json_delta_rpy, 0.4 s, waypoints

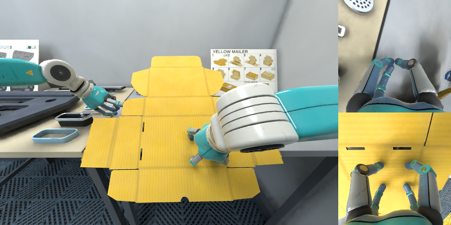R 415 -98 837, 58 1 -81, -59 70 -41, 65, tips 0 -39 123, 38 0 123, 0 39 124, -39 0 123. L 604 225 861, 45 -41 -79, 79 -23 57, 7, tips 0 10 123, 10 0 123, 0 -10 124, -97 0 107. Base. Head 0 29. Camera 165 -1 1089, 88 0 -48, 0 -100 0

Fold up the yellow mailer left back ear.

{"right": {"position": {"x": 6.3, "y": 0.4, "z": -9.7}, "rotation": {"roll": 0.5, "pitch": -0.1, "yaw": -0.1}, "grip": 0.52, "thumb": {"thumb_x": 0.0, "thumb_y": 0.5, "thumb_z": 0.3}, "index": {"index_x": 1.4, "index_y": 0.0, "index_z": 2.5}, "middle": {"middle_x": 0.0, "middle_y": 0.9, "middle_z": 0.0}, "ring": {"ring_x": -5.9, "ring_y": 0.0, "ring_z": 1.3}}, "left": {"position": {"x": -15.0, "y": -9.1, "z": 20.4}, "rotation": {"roll": 0.8, "pitch": 0.0, "yaw": 0.9}, "index": {"index_x": 0.3, "index_y": 0.0, "index_z": 0.5}, "middle": {"middle_x": 0.0, "middle_y": 0.1, "middle_z": 0.1}, "ring": {"ring_x": -0.7, "ring_y": 0.0, "ring_z": -0.9}}, "head": {"pan": -0.1, "tilt": 0.0}}
